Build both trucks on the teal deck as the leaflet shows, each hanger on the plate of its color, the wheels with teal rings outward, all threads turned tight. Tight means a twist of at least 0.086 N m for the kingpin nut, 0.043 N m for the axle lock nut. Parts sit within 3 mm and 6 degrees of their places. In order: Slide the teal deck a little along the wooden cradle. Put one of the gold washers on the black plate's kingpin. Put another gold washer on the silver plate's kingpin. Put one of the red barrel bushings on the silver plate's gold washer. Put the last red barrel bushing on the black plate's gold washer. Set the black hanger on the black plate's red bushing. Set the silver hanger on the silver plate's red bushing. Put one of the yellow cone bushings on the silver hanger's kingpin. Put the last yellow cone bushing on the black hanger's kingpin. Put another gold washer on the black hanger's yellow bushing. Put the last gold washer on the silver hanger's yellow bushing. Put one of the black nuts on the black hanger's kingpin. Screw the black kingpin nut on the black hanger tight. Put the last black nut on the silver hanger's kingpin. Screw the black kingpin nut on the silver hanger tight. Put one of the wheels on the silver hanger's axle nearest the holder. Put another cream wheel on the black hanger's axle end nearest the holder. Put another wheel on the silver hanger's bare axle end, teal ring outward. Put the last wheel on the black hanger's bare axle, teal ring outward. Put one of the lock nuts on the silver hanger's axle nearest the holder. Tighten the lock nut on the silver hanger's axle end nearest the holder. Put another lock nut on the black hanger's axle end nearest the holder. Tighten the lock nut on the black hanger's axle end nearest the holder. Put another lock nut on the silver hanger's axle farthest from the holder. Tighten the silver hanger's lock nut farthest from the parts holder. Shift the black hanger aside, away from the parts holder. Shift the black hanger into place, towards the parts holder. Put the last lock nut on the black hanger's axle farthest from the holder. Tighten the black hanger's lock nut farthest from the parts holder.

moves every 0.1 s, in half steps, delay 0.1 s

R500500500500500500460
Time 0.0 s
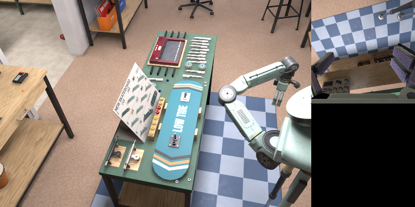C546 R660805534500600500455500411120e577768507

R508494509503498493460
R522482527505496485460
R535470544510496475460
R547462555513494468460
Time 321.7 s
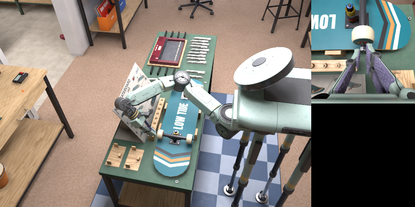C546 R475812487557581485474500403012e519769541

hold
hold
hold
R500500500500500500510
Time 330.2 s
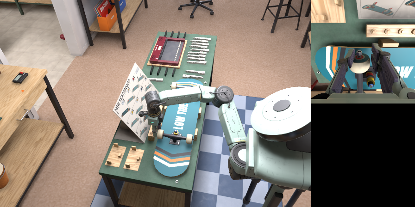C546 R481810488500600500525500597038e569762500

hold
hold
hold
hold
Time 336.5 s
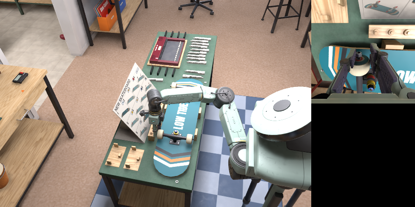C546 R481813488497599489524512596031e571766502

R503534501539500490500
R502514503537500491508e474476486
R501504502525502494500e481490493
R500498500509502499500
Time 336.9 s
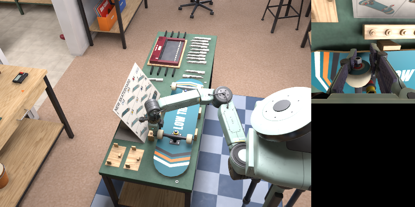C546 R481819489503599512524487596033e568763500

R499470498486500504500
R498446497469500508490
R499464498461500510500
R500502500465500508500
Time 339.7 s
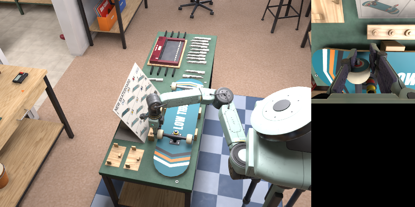C546 R481818488500600500525500597029e570768503

R501502502525500494500
R499498498508500497500
R498470497486500504500
R498444497472500508500
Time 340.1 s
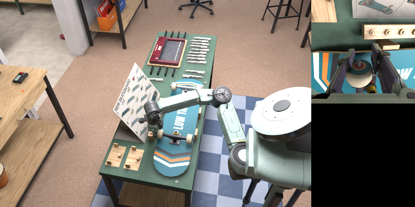C546 R481818488503599513524487596038e567762500

R499454498478500507500
hold
R500500500
hold
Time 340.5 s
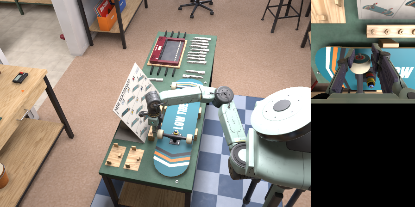C546 R480811488499600500524500597038e569763501

hold
hold
hold
R498500501
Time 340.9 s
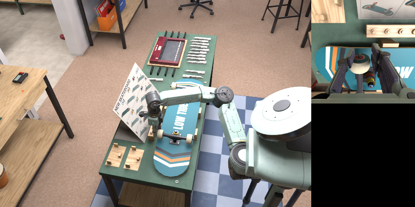C546 R481811488499600500524500597038e569763501

hold
hold
hold
hold
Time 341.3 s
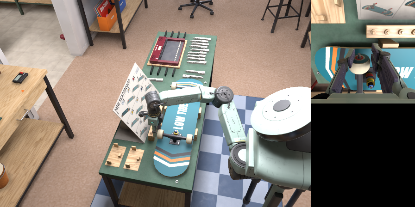C546 R480811488499600501524500597038e569763501

hold
hold
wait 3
R500478500
R502456496
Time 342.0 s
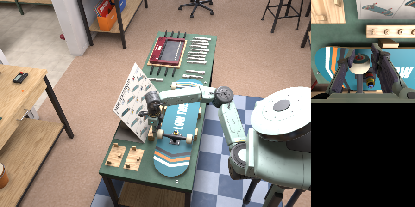C546 R480811488499600501524500597038e569763501

R509440480500498500500
R517448459499494498480
R529474430499488498500
R540506406500484500500
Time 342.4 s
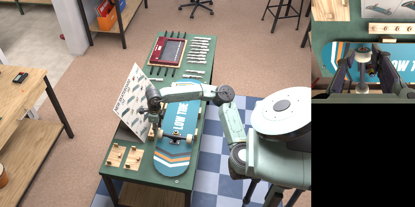C546 R482801484500600500523500597038e570758499

R544532397500484500500
R544546397499484498500
R543552399497482499500e500518507
R541554401497482499500e486540516
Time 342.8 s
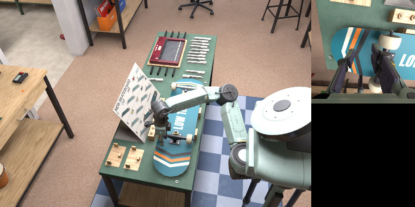C546 R491805464500600501512499599038e573758499

R541556401497482499500e471550518
R541556403497484499500e466536510
R541556401497484499500e462518500
R541552403499484498500
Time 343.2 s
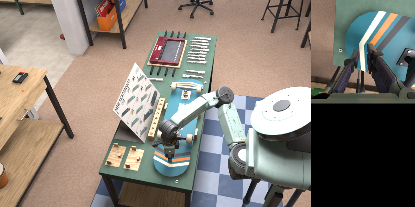C546 R499816444500600501499499600018e569765501

R535546416499486498500
R527536433497488499500
R515520464
R506506487
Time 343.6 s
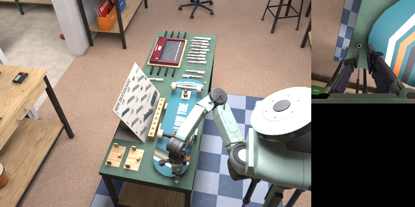C546 R506826427500600500489500599018e560765499

hold
hold
hold
hold
R495502496500498500504
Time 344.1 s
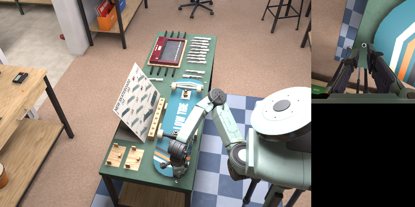C546 R507827425500600499488501599018e559765499

R490502492503488501500
R491502494503456501500
R498500497500424500500
R500500500500406500500
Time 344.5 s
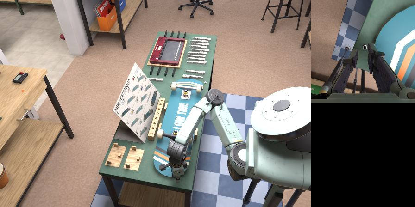C546 R506827424500600501476499597022e556766499

R500500500500402500500
R500500500500402500500
R500500500500402500500
R500500500500402500500
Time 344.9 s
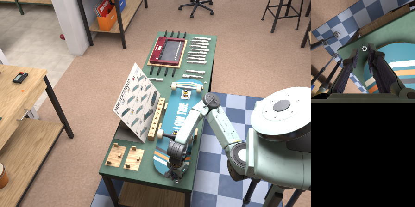C546 R506827424500600500420500560022e553776501

R500500500500408500500e494510499
R500500500502440499500
hold
R500500500500496500500
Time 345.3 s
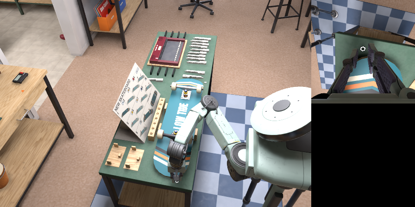C546 R506827424500600500400500504022e551780501

hold
R500500500
R502504499
R502522499
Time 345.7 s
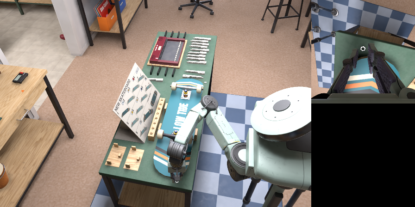C546 R506827424500600500400500502022e551780501

R500540500
R500550500
R500544500
R500526500
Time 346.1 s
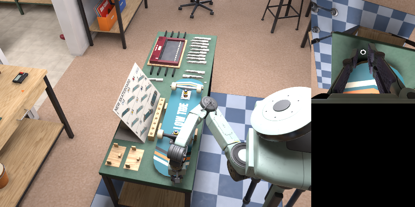C546 R506834424500600500400500502022e551783502

hold
hold
R500500500500500500478
hold
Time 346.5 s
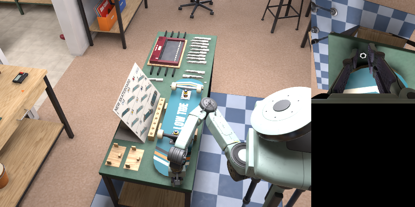C546 R506837424500600500400500502022e551785502

hold
hold
hold
hold
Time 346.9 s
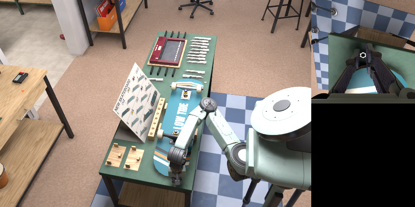C546 R506837424500600500400500502013e551785502

hold
hold
R500478500
R500456500
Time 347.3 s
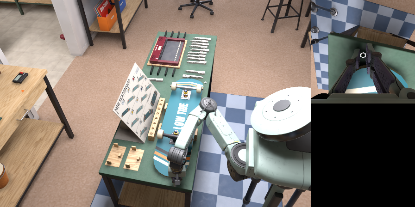C546 R506837424500600500400500502012e551785502

R501436502500506500500
R500432504500516500500
R498430508501526502500
R499436510503534501500
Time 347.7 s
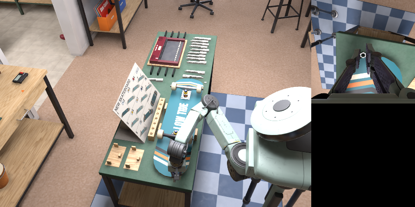C546 R506824424499600500400499509012e552779501

R500442512503538501500
R500446512504540502500
R499446513504540502500
R500448514504538502500
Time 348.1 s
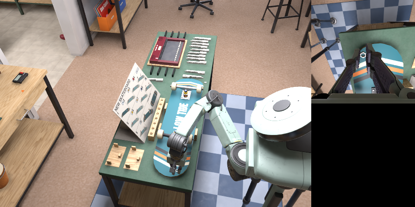C546 R506812427498600503407497536012e556769499

R501452516504538502500
R500454519504540502500
R499460522503540501500
R497466525502538503500
